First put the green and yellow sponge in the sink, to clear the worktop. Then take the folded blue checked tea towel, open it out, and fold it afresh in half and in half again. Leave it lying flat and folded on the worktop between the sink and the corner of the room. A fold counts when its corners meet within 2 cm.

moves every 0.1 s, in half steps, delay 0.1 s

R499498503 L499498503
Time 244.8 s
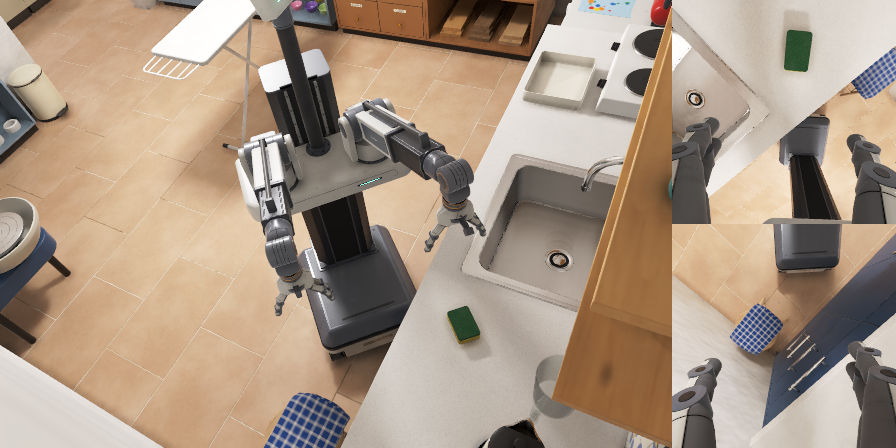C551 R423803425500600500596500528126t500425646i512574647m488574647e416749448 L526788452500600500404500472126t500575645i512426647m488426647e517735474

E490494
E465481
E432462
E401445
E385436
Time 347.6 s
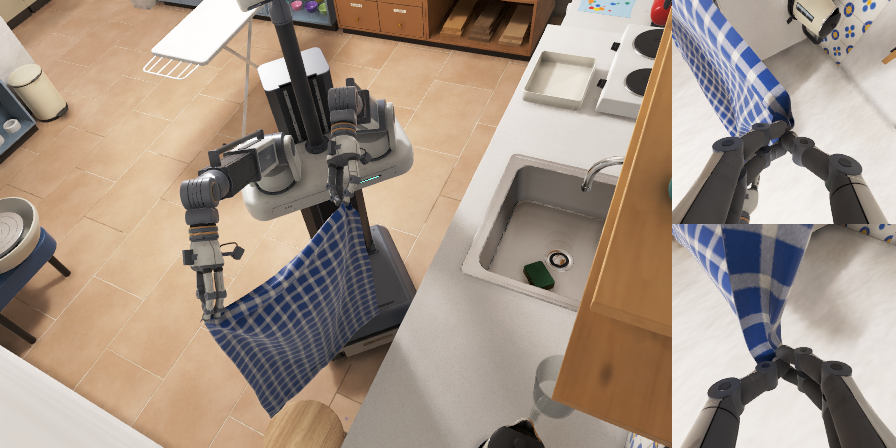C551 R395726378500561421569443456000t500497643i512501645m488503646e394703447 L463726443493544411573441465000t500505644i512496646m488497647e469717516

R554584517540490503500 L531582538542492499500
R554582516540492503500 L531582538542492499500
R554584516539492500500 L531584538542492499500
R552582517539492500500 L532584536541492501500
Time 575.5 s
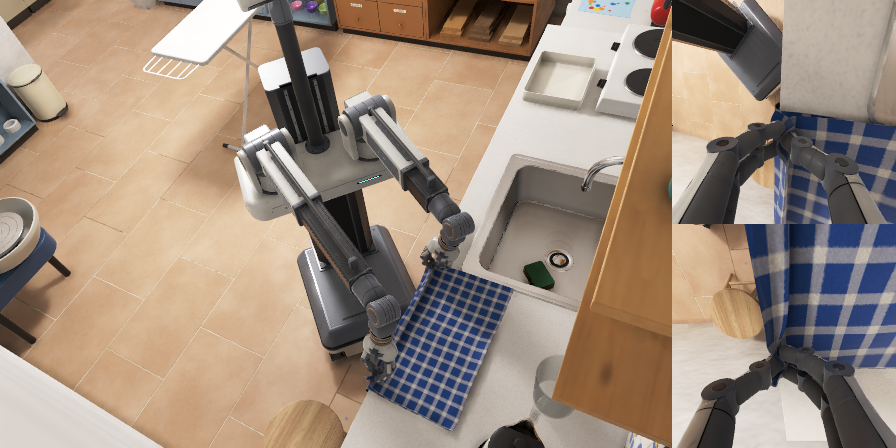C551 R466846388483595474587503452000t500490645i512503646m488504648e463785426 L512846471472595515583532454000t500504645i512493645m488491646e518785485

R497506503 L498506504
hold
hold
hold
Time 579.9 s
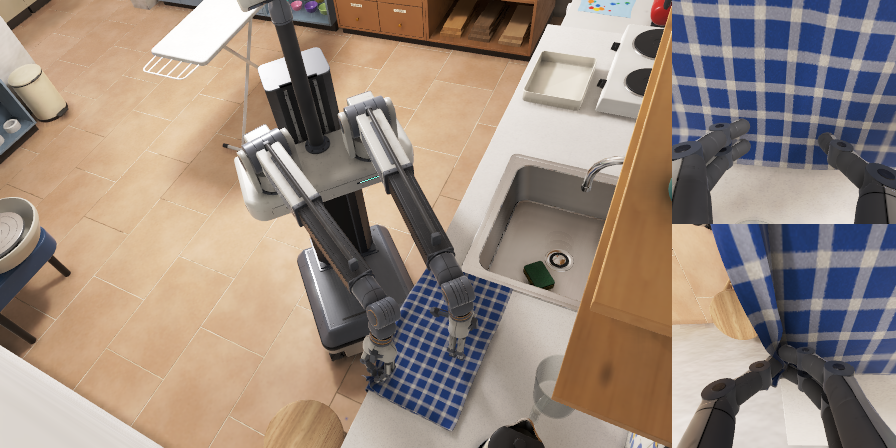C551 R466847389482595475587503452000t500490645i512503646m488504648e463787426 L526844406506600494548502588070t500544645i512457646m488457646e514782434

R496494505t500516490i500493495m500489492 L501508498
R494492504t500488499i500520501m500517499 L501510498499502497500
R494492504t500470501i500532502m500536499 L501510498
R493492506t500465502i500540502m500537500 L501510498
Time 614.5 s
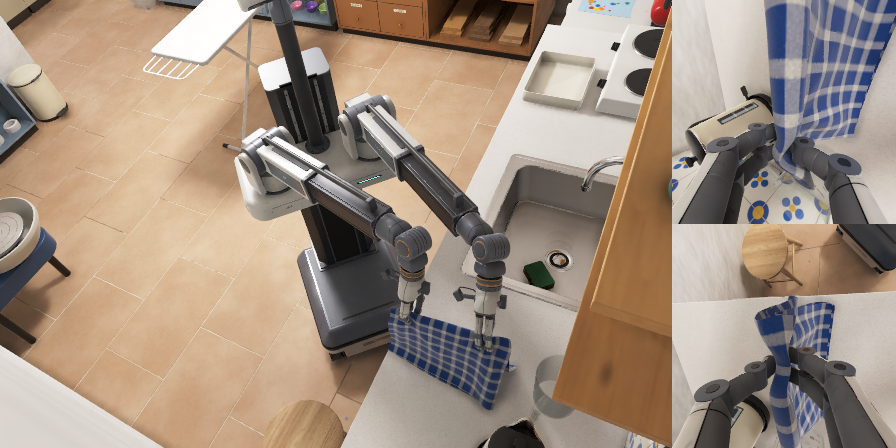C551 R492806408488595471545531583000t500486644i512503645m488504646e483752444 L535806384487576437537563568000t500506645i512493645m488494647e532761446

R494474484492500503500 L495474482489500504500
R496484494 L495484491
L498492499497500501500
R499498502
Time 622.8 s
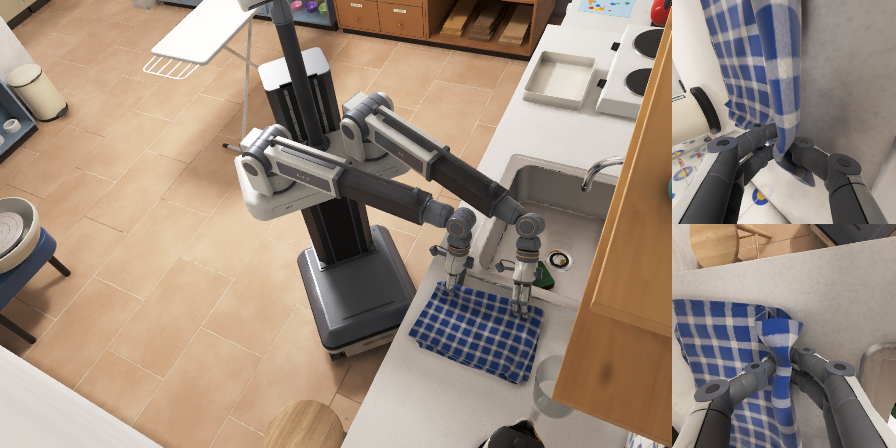C551 R527845449489596475547527584000t500486644i512503646m488504646e512784477 L570845424483573434546566560000t500506645i512493645m488494647e563796483

R506498501 L508496501
hold
hold
hold
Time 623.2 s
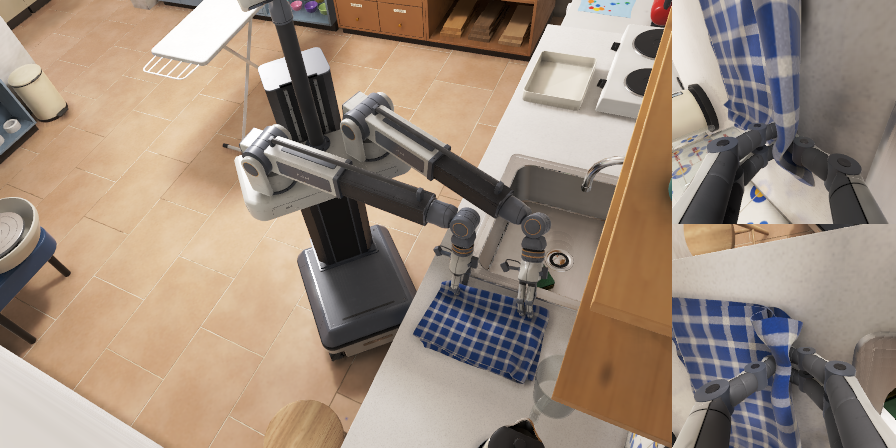C551 R529845449491597476546526585000t500486644i512503646m488504646e513784476 L572845424483573434546565560000t500506645i512493645m488494647e564796483

hold
R493486492 L494488495502498501500
R488474484499498502500 L488478488
R480460471498496504500 L481466478500496500500
R474452464498494504500 L478458475500494500500
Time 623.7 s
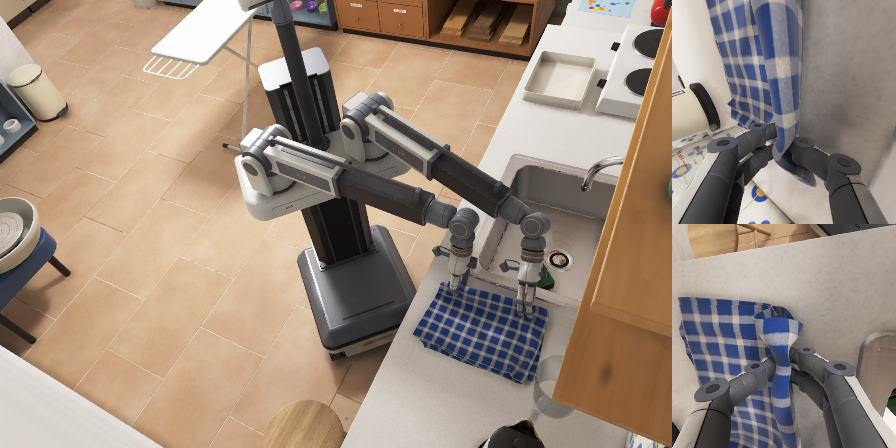C551 R527842447490596475545526585000t500486644i512503646m488504646e512782475 L571842423484573434545565561000t500506645i512493645m488494647e563794482

R470446460498494504500 L475454472499494502500
R470446458498494504500 L475452472499494502500
R472446459498494504500 L475454472499494502500
R470446458500492504500 L475454472500492500500
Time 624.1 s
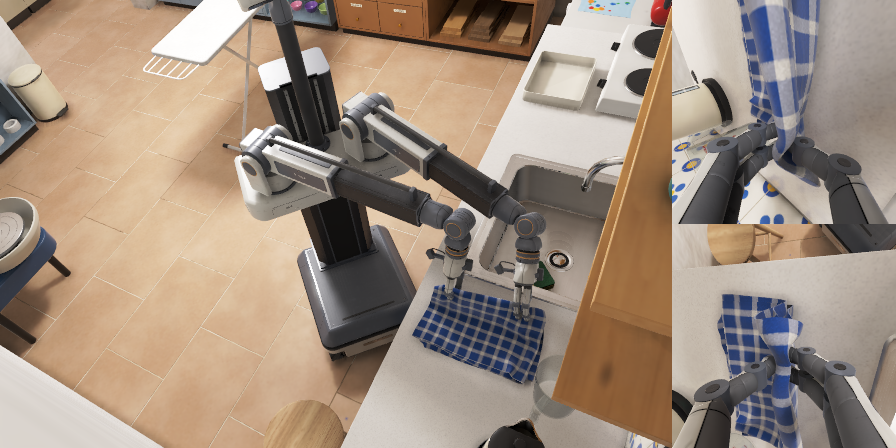C551 R521830437489596474540529587000t500486644i512503646m488504646e507772467 L566833416486573433541566563000t500506645i512493645m488494647e557786476

R469448457500492504500 L473456473502492501500
R468450455498490504500 L472460474501492503500
R467454457498488504500 L471462476499490502500
R465456456499486502500 L472466479499486502500
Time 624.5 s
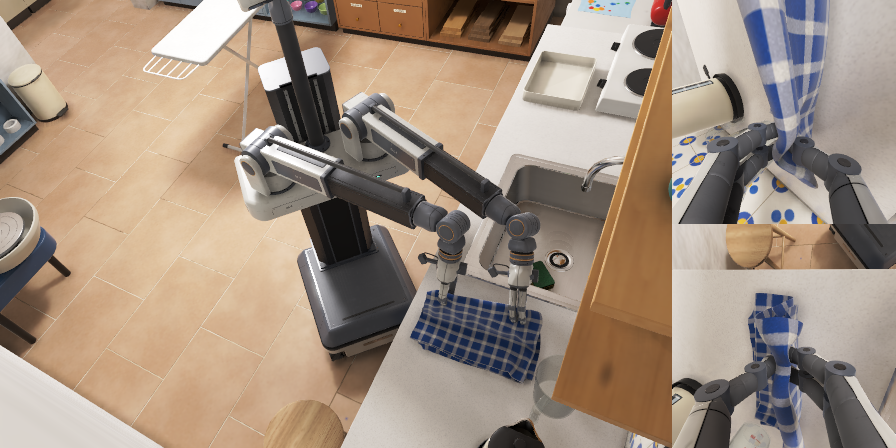C551 R516822429488595473534530589000t500486644i512503646m488504646e504766461 L561826410489574433537566566000t500506645i512493645m488494647e553780472

R464456453499484502500 L471468481501484503500
R462458452499484502500 L471468481501484503500
R464458453497484503500 L470470480498486504500
R464458453496484500500 L469470482498486504500
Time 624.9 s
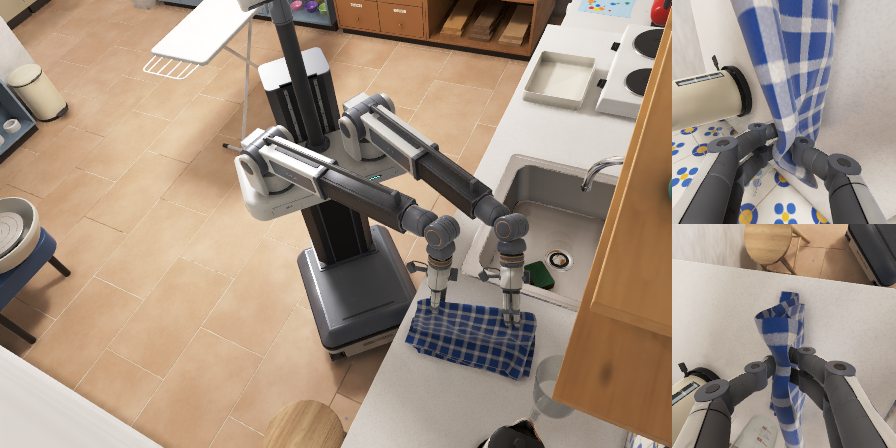C551 R509813418489595472524530592000t500486644i512503645m488504646e498759453 L556820406495574433528566570000t500506645i512493645m488494647e546775469

R466460459494484499500 L472472483501486503500
R469464462494486499500 L473474486501488503500
R475472472496490500500 L481478489499490502500
R481480478497492501500 L485484493500494500500
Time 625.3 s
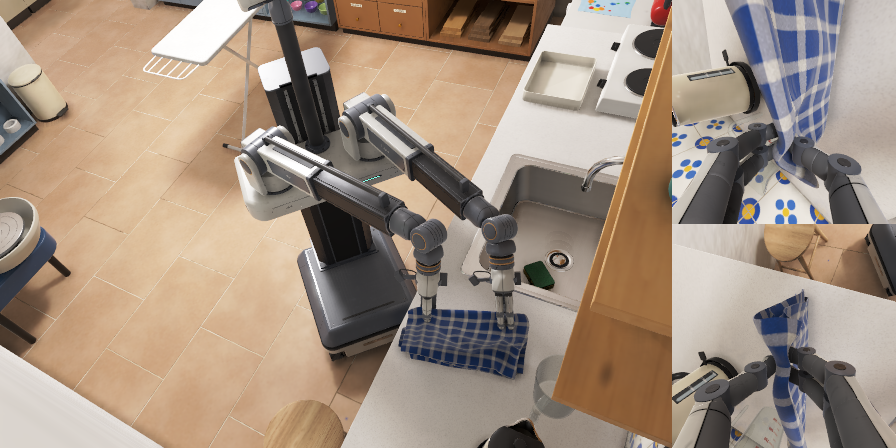C551 R503806409493594467514534593000t500486644i512503645m488504646e489752447 L550815402500574433520566572000t500506645i512493645m488494647e537770465

R489488491 L493490497500496500500
hold
hold
R499496502
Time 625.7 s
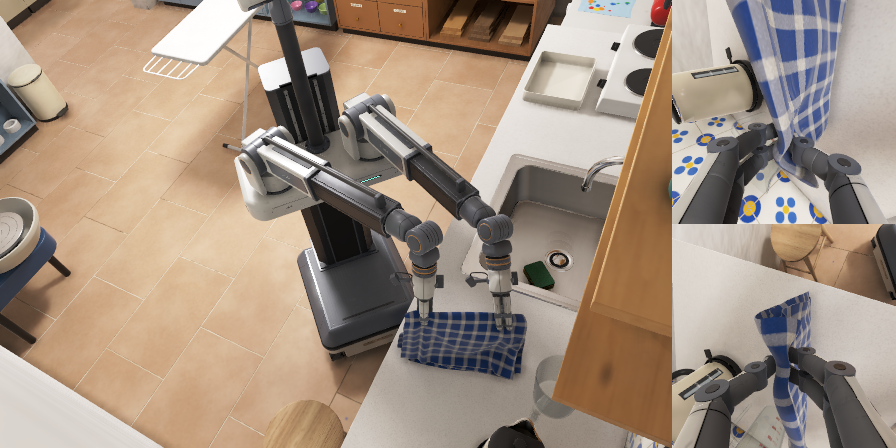C551 R502805407493594466511534593000t500486644i512503645m488504646e488751446 L550814401501574433518566573000t500506645i512493645m488494647e536769465

hold
hold
L499498502
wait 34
R501502512502504501500 L501500507500504500500
R505508522504508502500 L506504511501508498500
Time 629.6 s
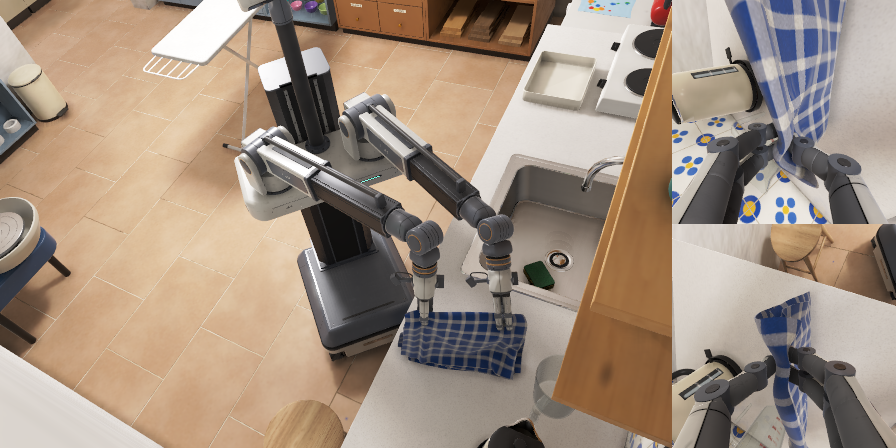C551 R502805407493594466512534593000t500486644i512503645m488504646e488751446 L550814401501574433518566573000t500506645i512493645m488494647e536769465

R512516536505510502500 L510510517501510498500
R517522545506514501500 L513514521499512497500
R518526548506514501500 L514516522499514497500
R519530546504514500500 L514518522499514497500
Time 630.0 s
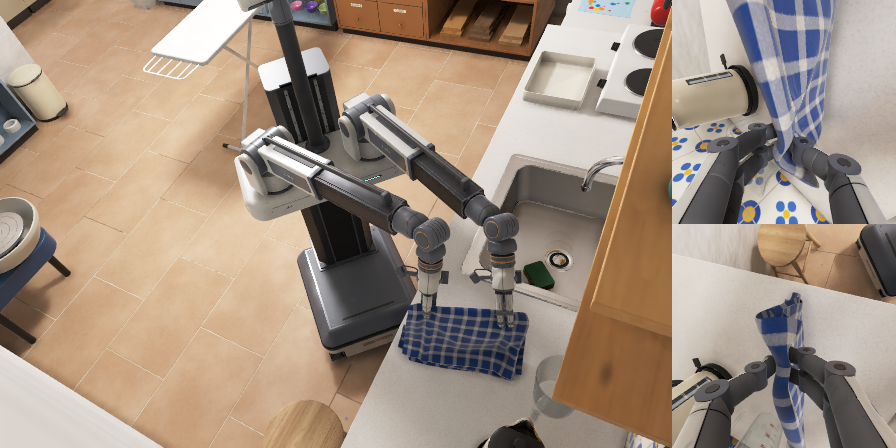C551 R504809415489595471520531593000t500486644i512503645m488504646e492754449 L552817405497574433525566571000t500506645i512493645m488494647e540771467

R519532546501512498500 L515522524499510497500
R519532546500510496500 L515524526499510497500
R519532546500510496500 L513522525499510497500
R520534544500510496500 L514522524499508497500
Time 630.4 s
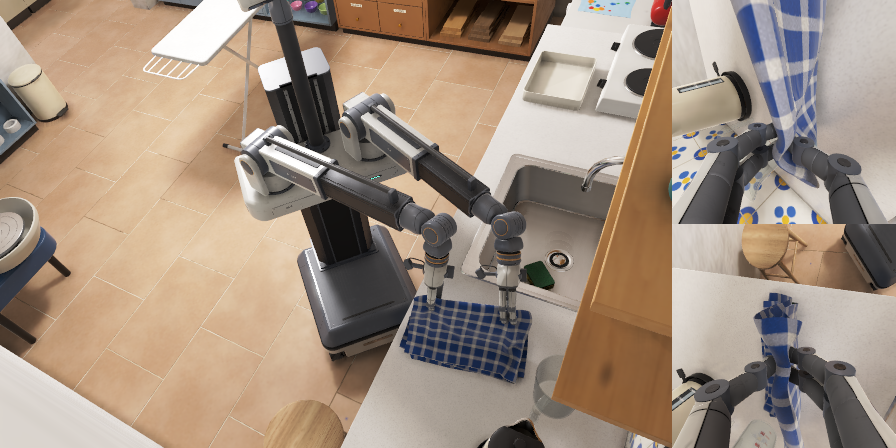C551 R509817425488596473529529591000t500486644i512503646m488504646e497761458 L556822410492574433532566568000t500506645i512493645m488494647e546777472

R519534541499510497500 L514524524499508497500
R519534541499510497500 L515524524499510497500
R519534541499510497500 L515524524499508497500
R521536540497508497500 L514528524501508498500
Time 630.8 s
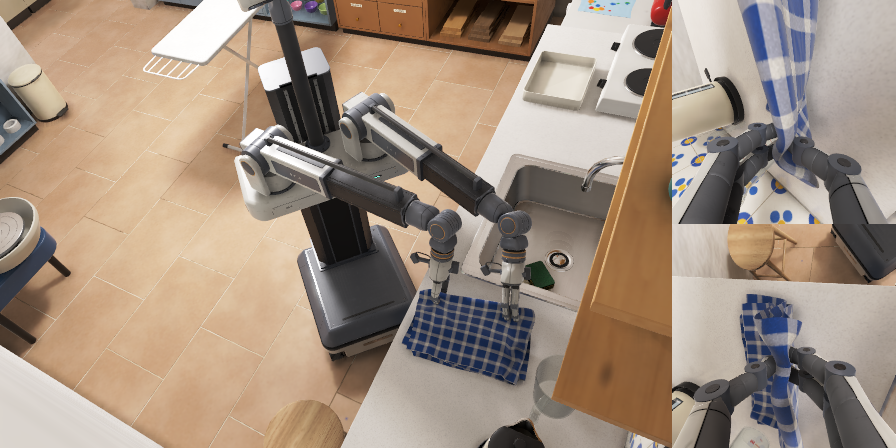C551 R513824432488596473535529589000t500486644i512503646m488504646e499766463 L558827414489573433537566566000t500506645i512493645m488494647e549781475

R520538539496508498500 L515530526501506498500
R520538538496508498500 L515530526499506497500
R520538538496508500500 L515532526499506497500
R519538537496506500500 L515532524499506497500
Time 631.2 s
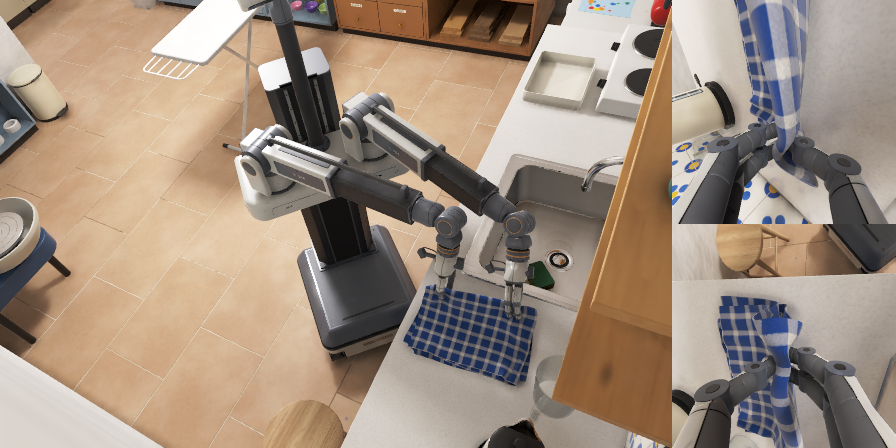C551 R517832440488595471540531586000t500486644i512503646m488504646e503773471 L562834419487573433541565564000t500506645i512493645m488494647e553786479

R518536534496506500500 L514528522501506498500
R516532529496504498500 L511526520500506500500
R514524524496504498500 L508520517
R509516519 L505514513498502499500
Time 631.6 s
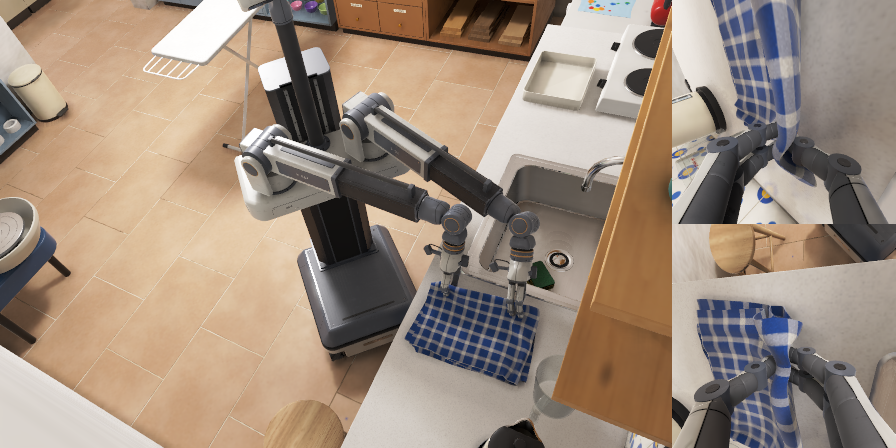C551 R521840446487594469544534583000t500486644i512503646m488504646e507781477 L565841423485573433544565562000t500506645i512493645m488494647e556792482

R503508512
hold
hold
hold
hold
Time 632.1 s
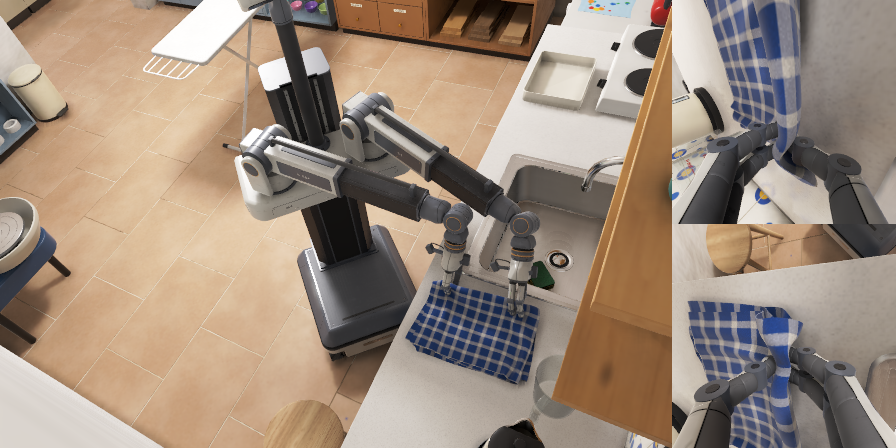C551 R522842448486594469544534583000t500486644i512503646m488504646e508783480 L565842424485573433544565561000t500506645i512493645m488494647e557794483

hold
R498496499
hold
R497496501
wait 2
R500502504500502500500 L498500504
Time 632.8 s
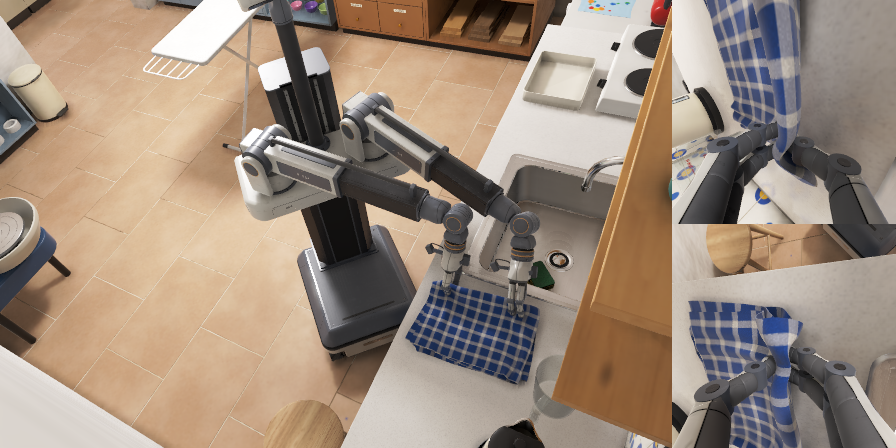C551 R522842448486594469544534583000t500486644i512503646m488504646e508783480 L565842424485573433544565561000t500506645i512493645m488494647e557794483

R500506509501502498500 L499504506
R502514514503502497500 L501510507501502498500
R503518519 L502512510
R503516517503500497500 L502510510
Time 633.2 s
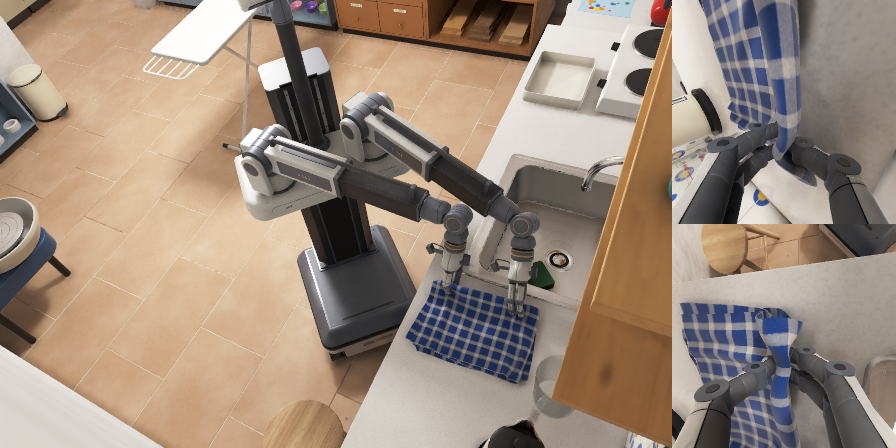C551 R523844450487595470546532583000t500486644i512503646m488504646e509784480 L566844425485573434545565561000t500506645i512493645m488494647e557795484

R501510512 L501506507
R499502506 L498502504
hold
hold
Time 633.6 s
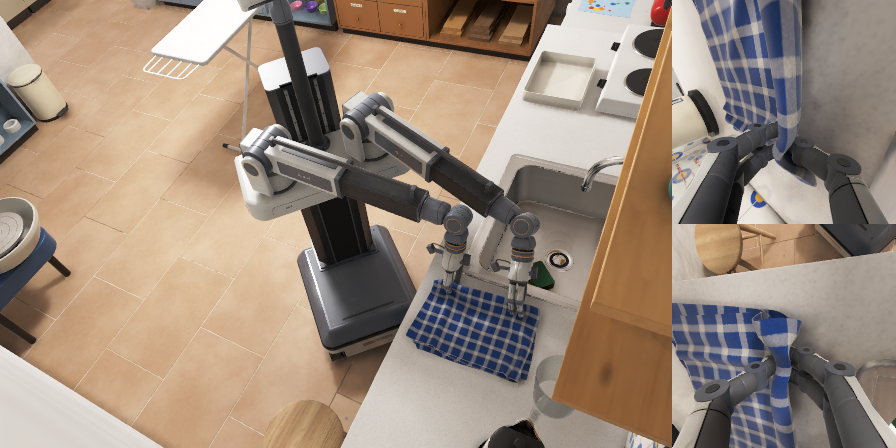C551 R523846452488595471546531583000t500486644i512503646m488504646e509786481 L566846426485573434545565561000t500506645i512493645m488494647e558797485

hold
R498498504503502497500t500523487i500484491m500483490 L500496504503500499500t500476485i500517491m500520489
R501498507506502496500t500506496i500502498m500501498 L501494507506500496500t500496495i500499498m500501496
R501496507506500496500t500485501i500523501m500523501 L503492508507500494500t500521500i500479501m500479500
R501496507506500496500t500477501i500526501m500526501 L501492507507500494500t500527501i500475501m500477500
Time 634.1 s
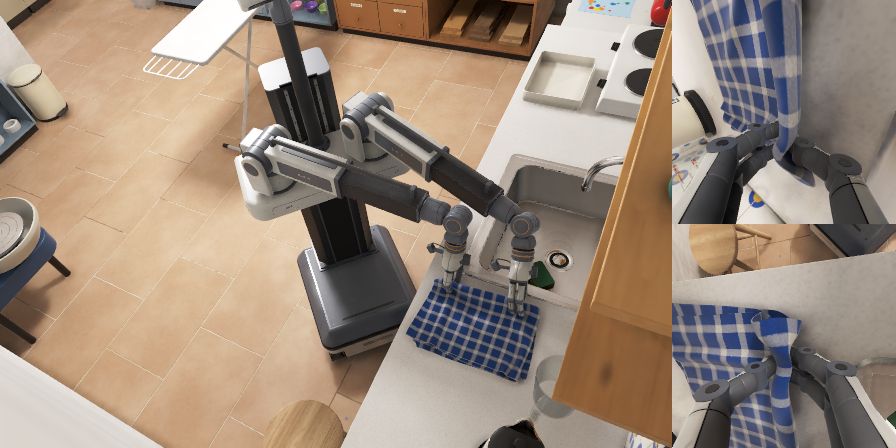C551 R524846453490596474547528584004t500486643i512508645m488508645e508786481 L567846427486576436547562563000t500508643i512490645m488491645e558795484

R501496507507500494500t500474502i500530501m500529501 L503494508506500496500t500532502i500471502m500470501
R501496507509500495500t500486501i500518500m500517500 L500494509508500497500t500518500i500484500m500483500
R501496507509500495500i500509500 L502494510509500495500t500508500i500493500
R501498507508500497500t500501500 L501494507507500494500m500498500
